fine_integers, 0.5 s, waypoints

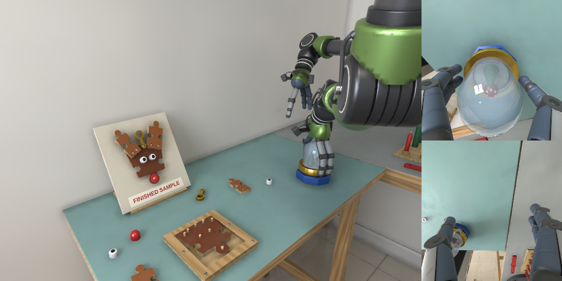R 616 -222 164, 0 0 -100, 26 -97 0, 126, tips 0 -75 146, 12 74 147, -12 74 147. L 423 -96 54, -1 0 -100, 92 -39 -1, 100, tips 0 58 145, 12 -59 146, -12 -59 146. Base. Camera -72 564 439, 81 -46 -36, -51 -86 -4
61615,-22197,16415,-31116,-4106,-24,12610,0,-7485,14559,1152,7364,14673,-1152,7364,14674,42285,-9567,5401,-26130,-17354,214,10025,0,5841,14479,1151,-5918,14640,-1152,-5871,14640,0,0,0

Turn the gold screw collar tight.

61623,-22227,16375,-31131,-4108,-15,12610,0,-7483,14560,1152,7360,14675,-1152,7360,14675,42435,-9358,5438,-11839,-29127,34,10018,0,5930,14578,1151,-5718,14640,-1151,-5832,14636,-9,-1,0
